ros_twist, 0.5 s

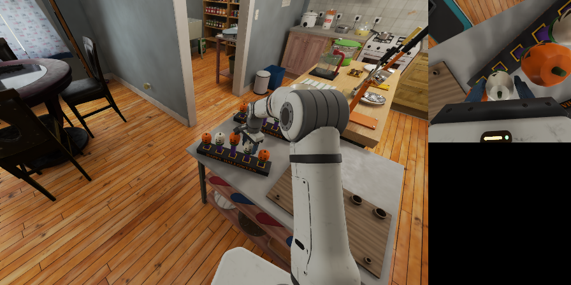R 592 300 131, 0 0 -100, 54 84 0, 64. Base. Camera -4 188 745, 63 33 -71, 46 -89 0

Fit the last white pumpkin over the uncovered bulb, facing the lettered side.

twist: {linear: {x: -0.007, y: 0.003, z: 0.105}, angular: {x: 0.00, y: 0.00, z: 0.00}}
gripper: {position: 0.064}
cmd_vel: {linear: {x: 0.000, y: 0.000}, angular: {z: 0.000}}
